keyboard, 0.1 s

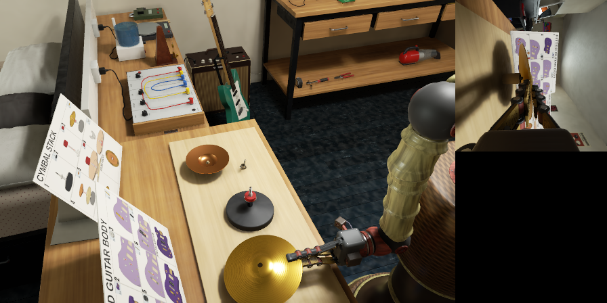R 152 826 530, -98 2 -21, -2 -100 -1, 3. Base. Camera 921, -1 66 75, 100 2 0

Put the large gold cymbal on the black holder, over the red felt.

> a2 r16 w20 e3 x3
